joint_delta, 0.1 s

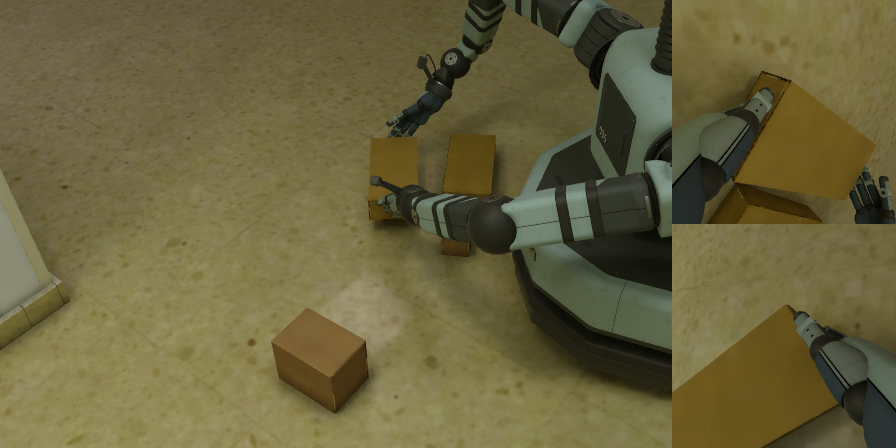R joints 115 55 -32 88 -61 -12 41, 416 -434 134, 35 88 -31, 54 -47 -70, 25, tips 47 87 62, 22 121 81, 4 129 85, -15 122 82. L joints 78 -5 60 67 0 -10 66, 456 -262 150, -14 -99 9, -25 12 96, 27, tips 47 -87 62, 23 -122 80, 4 -133 80, -14 -124 80. Torso joints 20. Camera 587 1029 1176, 1 -75 -66, -99 6 -8

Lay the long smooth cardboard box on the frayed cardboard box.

R584481372596440518476485i500496504m499494507r501496504 L535505516555505495508485i500501500m500507508r499501501
